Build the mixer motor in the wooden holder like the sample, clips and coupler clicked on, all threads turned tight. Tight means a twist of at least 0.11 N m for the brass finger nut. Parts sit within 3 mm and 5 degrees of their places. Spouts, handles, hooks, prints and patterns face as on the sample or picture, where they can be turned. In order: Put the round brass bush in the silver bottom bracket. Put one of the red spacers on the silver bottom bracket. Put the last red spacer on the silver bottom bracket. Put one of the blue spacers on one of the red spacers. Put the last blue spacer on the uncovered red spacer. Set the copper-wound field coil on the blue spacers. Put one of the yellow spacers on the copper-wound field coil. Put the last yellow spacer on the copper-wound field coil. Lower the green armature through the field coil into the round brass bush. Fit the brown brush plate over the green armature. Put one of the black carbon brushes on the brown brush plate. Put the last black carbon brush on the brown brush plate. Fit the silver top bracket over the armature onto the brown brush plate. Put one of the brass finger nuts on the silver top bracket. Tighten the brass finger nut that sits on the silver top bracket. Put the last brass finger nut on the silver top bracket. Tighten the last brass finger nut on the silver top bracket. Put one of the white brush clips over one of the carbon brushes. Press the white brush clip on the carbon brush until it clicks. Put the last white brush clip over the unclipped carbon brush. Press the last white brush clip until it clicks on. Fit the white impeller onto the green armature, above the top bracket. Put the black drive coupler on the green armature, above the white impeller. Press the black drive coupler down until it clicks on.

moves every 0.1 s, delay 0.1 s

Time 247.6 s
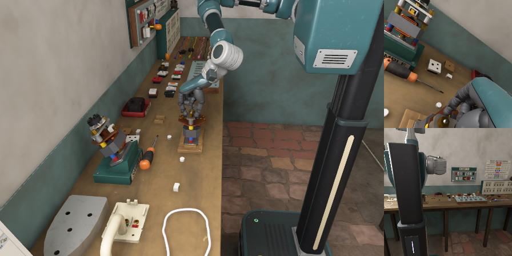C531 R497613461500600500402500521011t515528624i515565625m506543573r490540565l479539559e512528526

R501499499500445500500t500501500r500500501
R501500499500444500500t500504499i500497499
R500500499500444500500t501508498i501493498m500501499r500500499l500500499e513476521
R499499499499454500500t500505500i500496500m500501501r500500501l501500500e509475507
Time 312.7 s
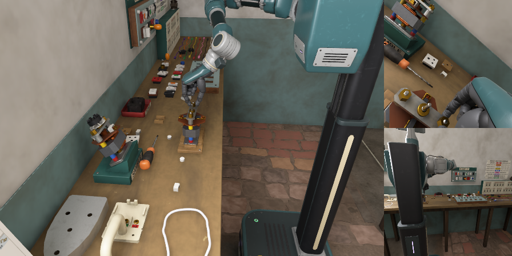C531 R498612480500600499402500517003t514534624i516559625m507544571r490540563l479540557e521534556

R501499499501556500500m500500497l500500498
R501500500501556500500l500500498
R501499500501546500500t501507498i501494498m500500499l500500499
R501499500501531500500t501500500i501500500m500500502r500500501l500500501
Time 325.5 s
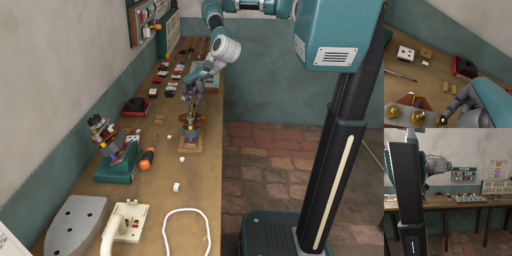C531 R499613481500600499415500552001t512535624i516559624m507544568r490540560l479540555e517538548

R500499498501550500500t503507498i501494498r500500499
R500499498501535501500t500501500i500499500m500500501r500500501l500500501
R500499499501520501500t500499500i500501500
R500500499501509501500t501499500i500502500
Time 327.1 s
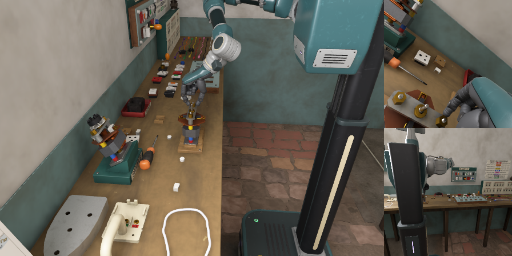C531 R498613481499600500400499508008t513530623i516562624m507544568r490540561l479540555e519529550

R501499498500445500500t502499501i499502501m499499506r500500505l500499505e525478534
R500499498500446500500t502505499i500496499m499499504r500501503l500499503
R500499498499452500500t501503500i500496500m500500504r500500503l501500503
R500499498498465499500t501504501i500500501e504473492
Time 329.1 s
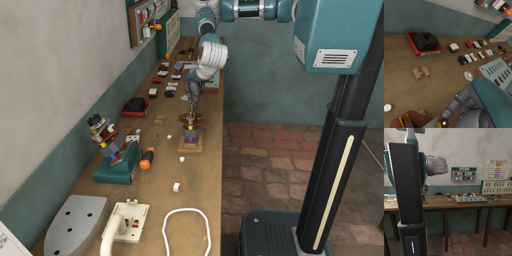C531 R498613481499600500453499588006t512531624i516559625m507544568r491540560l479540554e513546535

R501500500500445500500t501498500i500503500e507440517
R501500500501445500500t500497500i500503500
R501501500501444499500t499498499
R500498499500444500500t500500499i499503500m500500501r500500502l500500501
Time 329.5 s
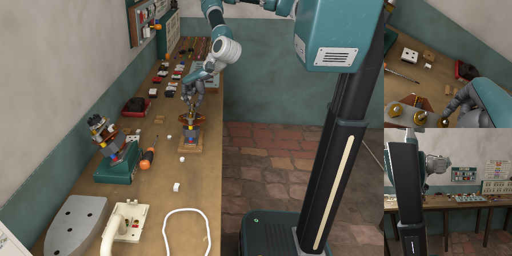C531 R498613480499600500404499528010t514528624i516562625m507544569r491540560l479540554e516527543

R502499498500444500500t501500500m500500502r500501504l501499502e527489547
R502499498500444500500t501503500i499499500m499500505r499501506l500500505
R500499499500446500500t502507499i501493499m499500503r499501503l500500503
R500499499500452500500t501503500i500497500m500500503r500500502l500500503
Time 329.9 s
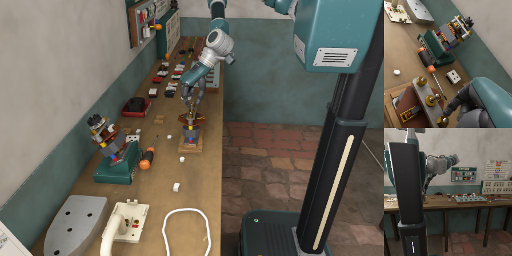C531 R498613480499600500414499449010t515529624i515563625m506544572r490540565l479539558e526521561

R500499498499465499500t500503500i499501500r500500501e505475495
Rt500501501m500500501
R500500499499512500500t500502501i500501500
R501500500499534500500t500502499i500497499
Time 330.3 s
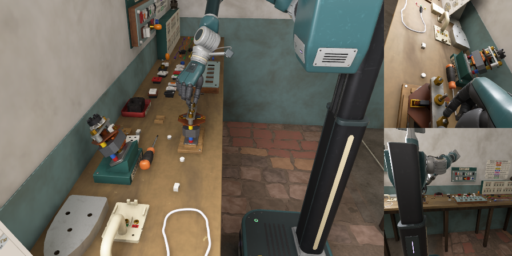C531 R498612480499600500440499420007t515532624i515563625m506544574r490540566l479539560e529512561

R500500501499547500500t501508498i501491498m500500498r500500498l500501498
R500499499500553500500t501512496i502486496m500500497r500500497l501500497e483531485
R500499497501556500500m500500497r500500497l501500497
R500499497501557500500t502513496i502488496m500500497r500500497l501501497
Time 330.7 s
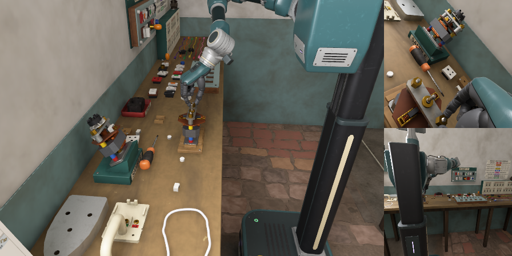C531 R498613481500600499402500478003t514534624i516559625m506544572r490540564l479539558e527528563

R500499498500557500500t504513496m500500497r500500497l501500497e475514453
R500499498501556501500t506514496i502490497m500500497r500500497l500500498
R500499498501556500500t506513496m500500497r500500497l500500498e482507454
R500500499501556500500i501491497
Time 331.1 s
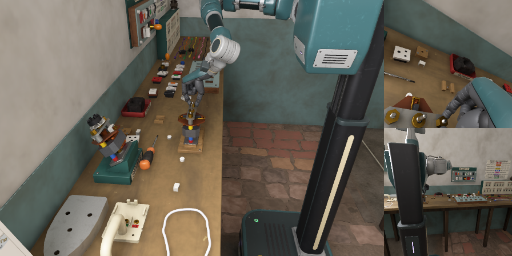C531 R498613481500600499418500557003t512533624i516558625m506544568r490540560l479540554e516535545

R500500499501546501500t502506499i500496499m500500499r500501500
R501500499501531501500t499500500i500500499m500500502r500500502l500500501
R500499499501517501500t499499500i500501500
Rt501498500i500502500
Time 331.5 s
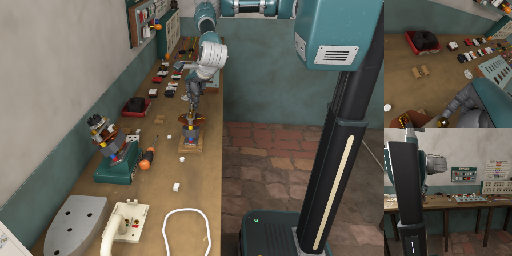C531 R498613481499600500463500593005t511532624i516559624m507544568r490540560l479540554e513540534

R500500499t501498500i499503500
Rt501498500l501500500
Ri500502500
hold
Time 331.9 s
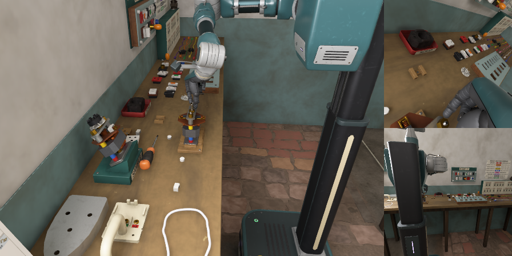C531 R498613481499600500465499594009t512529624i516561624m507544569r490540561l479540555e512541533

R501499499500491500500e499486499
R501500499500471500500e501473506
R501499499501456500500
R501499500501451500500
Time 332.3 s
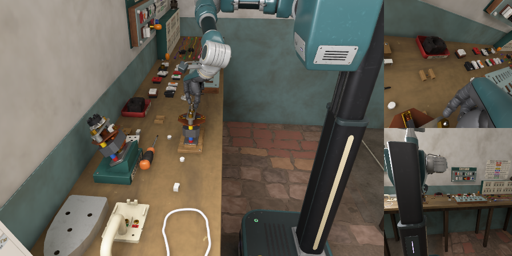C531 R498613481499600500441499580010t512529624i516562625m507544569r490540561l479540555e513535534

R501500499500450500500t503501500i499502501m500501503r500499503l500499503e512486534
R501499499500449500500
R501499499500458500500t503506500i500498501m500499505r500500504l500500504
R501498498499475500500i500495500l500500503
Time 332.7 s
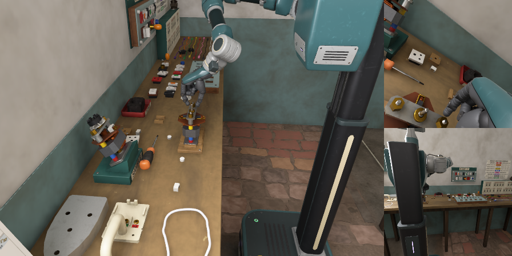C531 R498613481499600500402499519010t514529624i515564626m507545572r490539564l479539557e517528547

R501499498499499500500t500505500
R500500498500527500500t500503499i500496499
R500500498500545500500t501508497i501492497m500500497r500501498l500500498
R500500498500550500500t502513495i502488495r500500497l501500497
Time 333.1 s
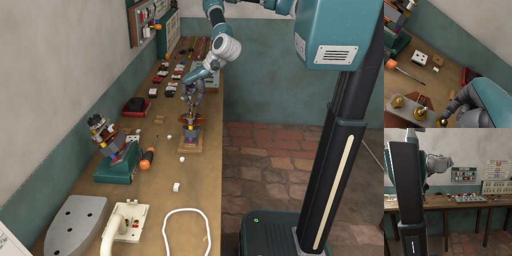C531 R498613481499600500405499532005t513532625i516560626m507543574r490540566l479539560e518527548

R501499499500551500500t504514495m500500497
R501499499500552500500t505515496i502488496m500500497r500500497l501501497e491516472
R501499499501543500500t503508498i501494498m500500499r500500499l500500499
R500499499501526500500t500501500i500499500m500500501r500500501l500500501
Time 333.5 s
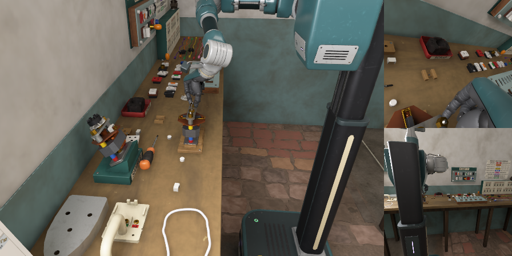C531 R498613481499600500451500587003t512533624i516559625m507544570r491540562l479539556e513536535

R500499499500511501500t500498500i500501500
R500499499500504501500t501498500i500501500
Rt502498500i500502500
Rt501498500i500503500
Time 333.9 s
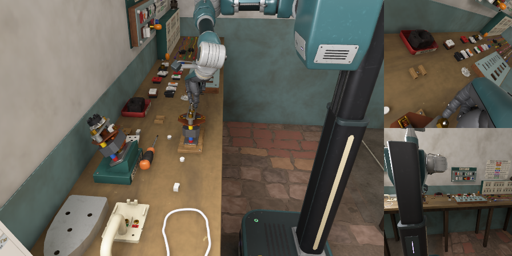C531 R498613481499600500465500594007t512530624i516560625m507544572r491540563l479539557e512538532

hold
R501500500500491500500
R501500500500471500500t501500500i499502500m500500501r500500501l500500501e502476506
R501499500501455500500t502500500i499502500m500500502r500500502l500500502
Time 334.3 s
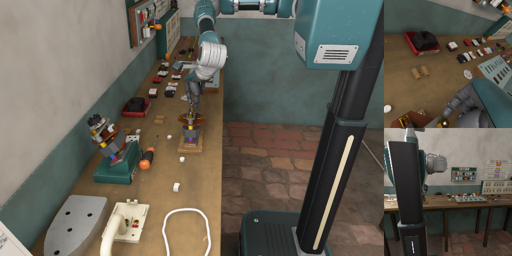C531 R498613481499600500455500589010t512529624i516563625m507544572r491540563l479539557e512538533

R501499499501449500500
R501499499500449500500
R501499499500449500500i500501500
R501499498500449500500t501500500r500500501
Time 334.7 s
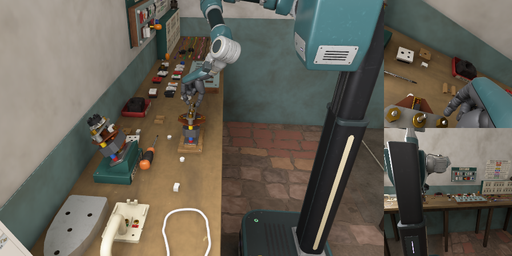C531 R498613480499600500406499535011t514529624i515564625m507544574r491540565l479539559e515526541

R501500498500449500500e523493545
R501499498500457500500e523506544
R501499499499475500500m499500501e516510530
R500500499499490500500
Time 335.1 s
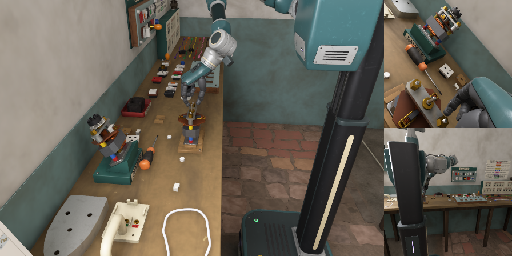C531 R498612480499600500405499469011t515529624i515565625m507544574r491540566l479539559e524523558

R500500498
hold
hold
hold
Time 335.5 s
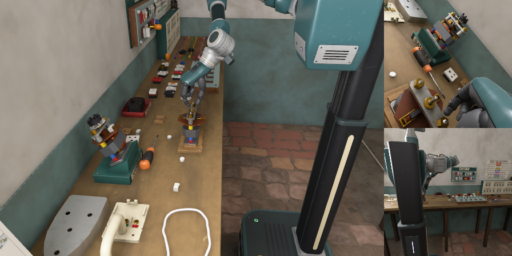C531 R498612480499600499406499465011t515529624i515565625m506544575r491540566l479539559e526524561

hold
R501500499500497500500t500501500i500499500e504506508
R500500499500495500500t500504500i500497500e505508509
R500500500i500497500
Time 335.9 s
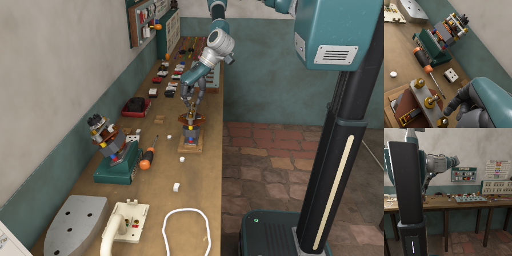C531 R498612480499600499407499462010t515529624i515564625m506544575r491540566l479539559e526525562

Rt500504500i500496500
Rt500504500i500496500
Rt500499500i500496500
Rt500498500i500496500
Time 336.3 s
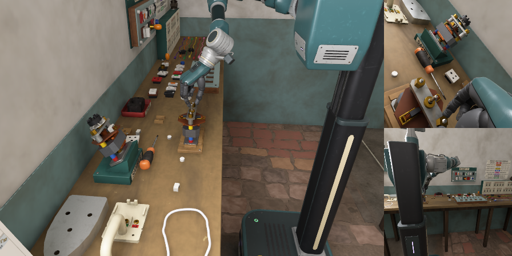C531 R498612480499600499408499461005t515532624i516560625m506544575r491540566l479539559e527526564

Rt501510497i501492497m500500499r499500499
Rt502521493i503482492m500500497r500500497l500500498
R502500499500501500500t503529489i505475488r500500497l501500497
R502499499500507500500t503527489m500500497r500500497
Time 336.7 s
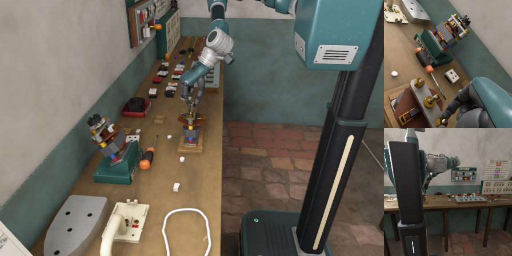C531 R498613480499600499408499461003t515534624i516558625m506544573r490540564l479539558e527526564

R501499499500515500500m500500497r500500497l501501497
R501500498500524500500i505475488m500500497r500500497
R501500499500529500500m500500497r500500497l500500498
R501500499500526500500m500500497r500500497l500500498
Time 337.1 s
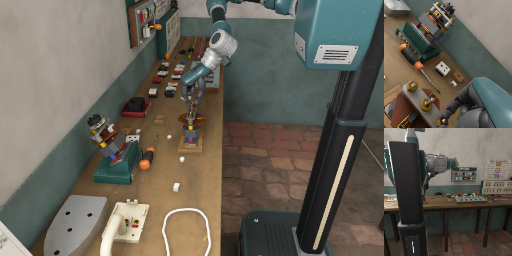C531 R498613480499600499401499487002t514535624i516558625m506544569r490540560l479540555e524529560

R501499499501522500500
R501500499501519500500t506526489m500500497r500501498l500501498
R500500499501518500500
R500499499500519500500m500500497
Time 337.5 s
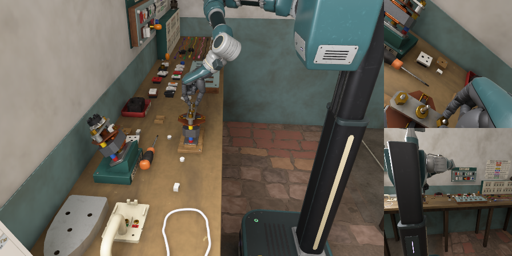C531 R498613480499600499402499519002t513534624i516558625m506544566r491540558l479540552e520533553

R500500499500519501500m500500497r499501499l500501499
R500500499500518501500
R501500499501518500500
R500500499501519500500i505476489m500501500r500502499
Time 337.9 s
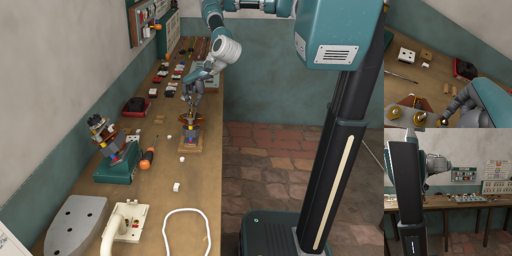C531 R498613481498600499411499545002t514534624i516558625m506544563r490541557l478542551e517537547

R500500499500519500500e495504486
R500500500500518500500e495496487
R500500500500518500500e494492484
R500500500500519500500e495491484
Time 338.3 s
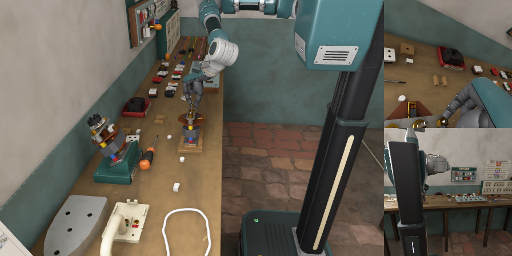C531 R498613481499600500427499568003t513534624i516557625m506545563r490543556l478542551e515538541

R500500500500519500500
R500500500501519500500
R500500500501518500500t507527488
R500500500500518500500
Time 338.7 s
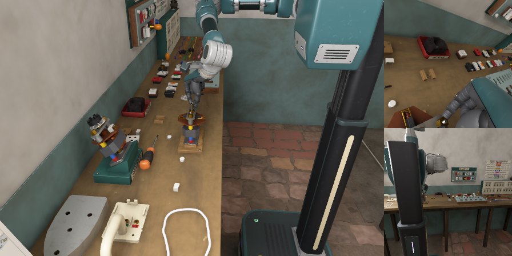C531 R498613481499600501449499586003t513534624i516557625m506545563r490543556l478542551e513537535

R500500500500519500500
R500500500500519500500
R500500500500517500500
R500500500500511500500
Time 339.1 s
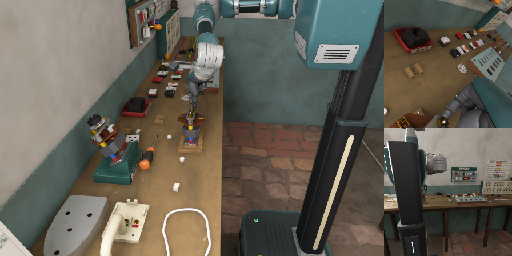C531 R498613481499600501474499597003t514534624i516557625m506545563r490543556l478542551e512541532

hold
hold
R500500500500498500500t505521492i503482492
R500500500500497500500t502507498i501494498
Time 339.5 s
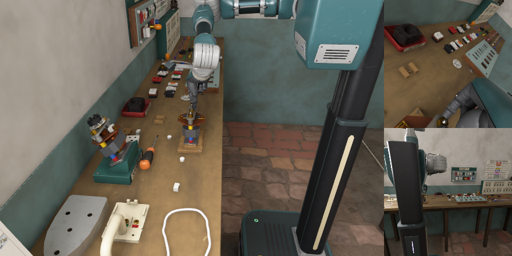C531 R498613480499600501480499598003t514534624i516558625m506545563r490543556l478542551e512542531

Rt500499500i500501500
Rt500499500i500501500
R500500500t501499500i500502500
Rt501499500i500502500
Rt501496500i500505500m500499501r500499501l500499501e498481495
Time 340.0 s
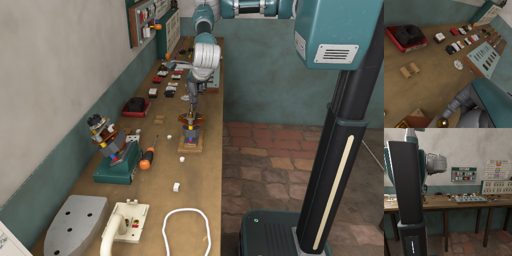C531 R498613481499600501478499598007t513531624i516559625m506545563r490543556l478542551e512542532

Rt501496500i499505500m500500502r500497503l500498504
R501499499500498500500m500497505r500498506l500499503
R501500499500482500500t501500500m500498505e500478498
R500500499500464500500m500500503r500500503l501498503
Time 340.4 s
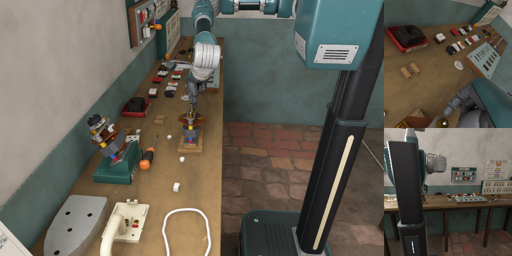C531 R498613481499600500477499597013t514527624i515565625m506544566r490540559l478540554e512537530

R501499499500454500500m500500502r500500502l501498503
R502500499500451500500t500501500m500500502r500500502l501499503
R501499499500451501500m500500502r500500502
R501499499501453501500m500500502r500500502l500500501
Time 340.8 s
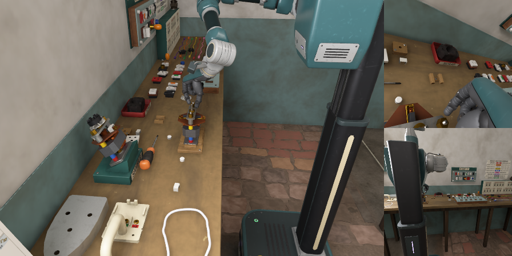C531 R498613481499600500425499566012t515528624i515565625m506543569r490540563l479538557e513526535

R501499499500467500500m500500502r500500502l500500501
R501499498500484500500m500500502l500500501
Rm500500502
Rm500500502l500501501
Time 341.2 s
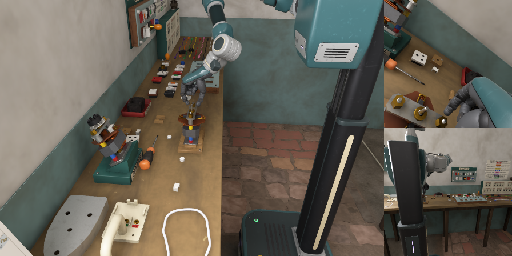C531 R498613481499600500402499522011t515528624i515565625m506543571r490540566l479538559e517521544

Rm500501502
R501500500
hold
hold
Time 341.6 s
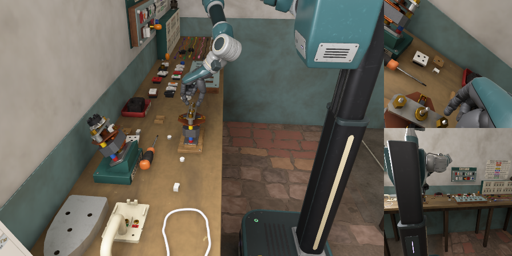C531 R498613480498600500402498522011t515528624i515565625m507543574r490540566l479539560e517520544

hold
R501500499
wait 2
R502500499500499500500t500504500i500497500
R502499499500498500500
R501499499500498500500t500504500i500497500
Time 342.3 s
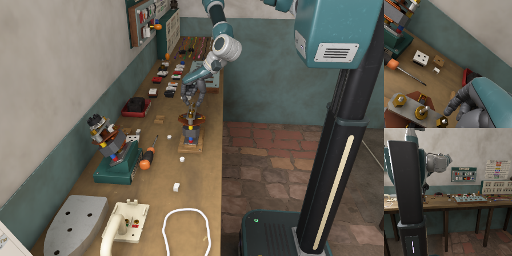C531 R498613480499600500402499521009t515530624i515564625m507543574r490540566l479539560e517521544

Rt500504500i500497500
Rt500504500i500497500
Rt500499500i501496500
hold
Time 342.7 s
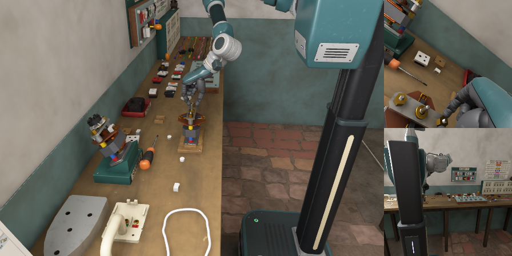C531 R498613480499600500402499519005t515533625i515561625m507543574r490540566l479539560e517520545

R501500499t500506498i500497499
R501500499500501500500t502518494i502488495m500500498r500500498l500500498
R502500498500508500500t503527490i504479491m500500497r500500497l501500497
R501499498500515500500t503528489i505476489m500500497r500500497
R500499498500518500500m500500497r500500497l501501497
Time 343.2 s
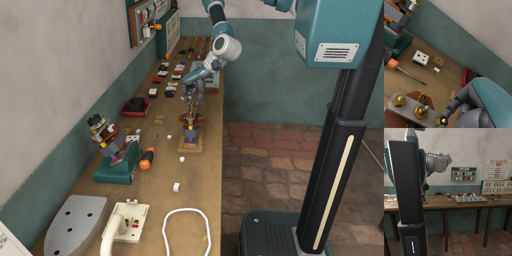C531 R498613481499600500403499524002t515535624i518559625m507544572r490540564l479539558e517521544

R500499498500519500500t506525489i501475488m500500497r500500497
R501499500500519500500t507527489i505476489m500500497r500500497l500500498
R501500500500518500500m500500497r500500497l500500498
R501500499500518500500
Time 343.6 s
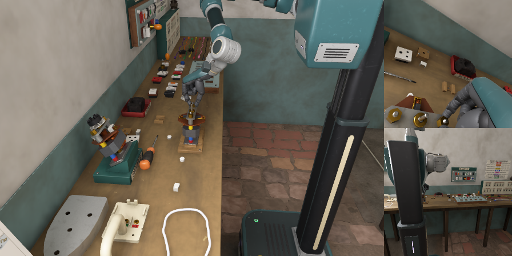C531 R498613480499600499413499550001t513535624i516558624m507544569r490540560l479540555e515524539

R501499499500519500500t507527488m500500497r500501497l500501498
R501499499501519500500
R501500499501518500500m500500497l500501498
R501500500500518500500m500501498r499501499
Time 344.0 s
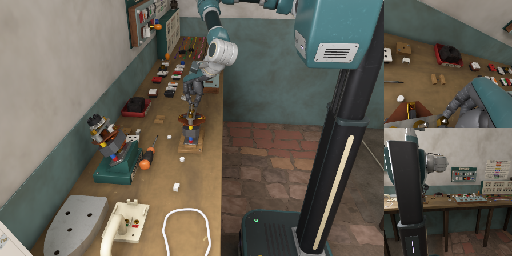C531 R498613480499600500430500572001t514535624i516558625m507544565r490541557l479541552e513528534

R501499500500519500500
R500499499500519500500
R500500499500518500500r500502499
R500500500500518500500
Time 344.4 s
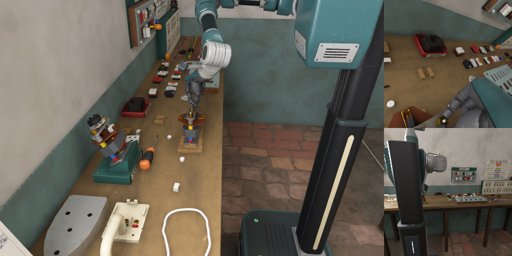C531 R498613480499600500453500588002t515535624i516559625m507545563r490542556l478541551e512531531

R500499500501517500500
R500499500501511500500
hold
R501500500
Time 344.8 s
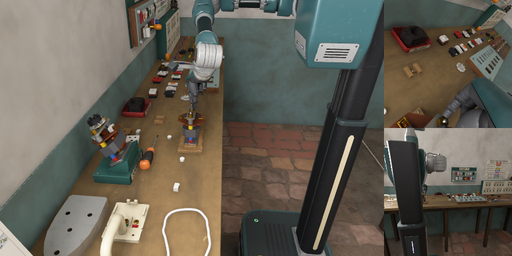C531 R498613480500600501474499597002t514535624i516558624m507545563r490543556l478541551e512534529

hold
Rt505521492i503482493
R500499500500498501500t502507498i501494498
Rt500499500i500501500
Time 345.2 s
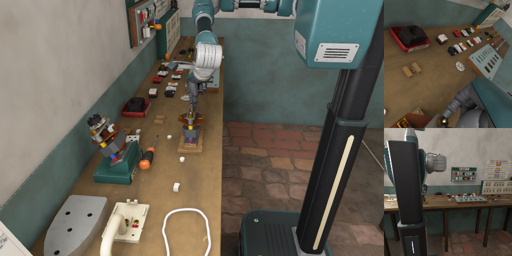C531 R499613480500600501475499597002t514535624i516558625m507545563r490543556l478541551e512534529

R500500500500498500500t500499500i500501500
Rt500499500i500502500
Rt501499500i500502500
Rt501495499i500505500m500500502r500499501l500499501
